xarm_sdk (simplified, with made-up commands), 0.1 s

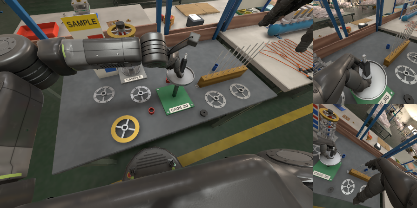R 339 -373 411, 0 0 -100, 100 0 0, 96, tips 15 -12 123, 21 106 124, 4 106 125, -13 107 122, -28 104 102. L 453 -195 204, -13 -48 -87, -97 25 0, 15, tips 16 -26 124, 16 -68 125, 6 -45 63, -10 -43 56, -22 -42 51. Base. Head -11 53. Camera 124 -17 539, 48 -11 -87, -19 -98 2
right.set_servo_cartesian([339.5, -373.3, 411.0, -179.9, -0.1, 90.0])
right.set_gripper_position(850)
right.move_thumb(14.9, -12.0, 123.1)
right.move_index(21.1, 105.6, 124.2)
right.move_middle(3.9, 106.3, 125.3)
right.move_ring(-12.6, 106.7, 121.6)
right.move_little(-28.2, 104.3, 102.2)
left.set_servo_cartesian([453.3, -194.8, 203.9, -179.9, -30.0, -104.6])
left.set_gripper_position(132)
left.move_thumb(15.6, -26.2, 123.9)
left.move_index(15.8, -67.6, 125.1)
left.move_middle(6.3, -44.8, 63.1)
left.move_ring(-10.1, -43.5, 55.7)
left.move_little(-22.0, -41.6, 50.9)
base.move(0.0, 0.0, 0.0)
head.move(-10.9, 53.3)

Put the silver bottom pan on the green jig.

right.set_servo_cartesian([339.2, -373.1, 411.3, -180.0, 0.0, 90.0])
left.set_servo_cartesian([452.4, -194.4, 149.7, -180.0, -30.0, -104.6])
left.set_gripper_position(4)
left.move_thumb(17.6, -44.3, 118.9)
left.move_index(18.0, -48.2, 119.1)
left.move_middle(6.3, -44.9, 63.1)
left.move_ring(-10.3, -43.7, 55.5)
left.move_little(-21.3, -40.8, 51.6)
